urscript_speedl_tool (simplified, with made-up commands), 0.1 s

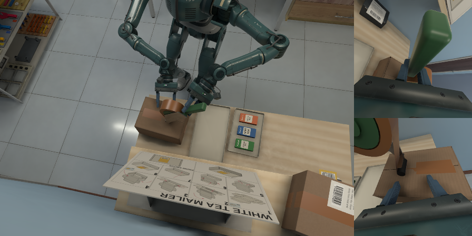R -134 1099 497, -8 55 -83, -99 0 10, 70. L -21 942 396, -62 44 -65, -71 -68 21, 22. Base. Camera 1228, -6 93 36, 100 7 0

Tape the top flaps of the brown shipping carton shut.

right: speedl(in_tool([0.000, 0.000, 0.000, 0.00, 0.00, 0.00]), a=5)
right: rq_move(93)
left: speedl(in_tool([0.079, -0.129, -0.051, -0.16, 0.02, -0.25]), a=5)
left: rq_move(255)
set_base([0.000, 0.000, 0.00])
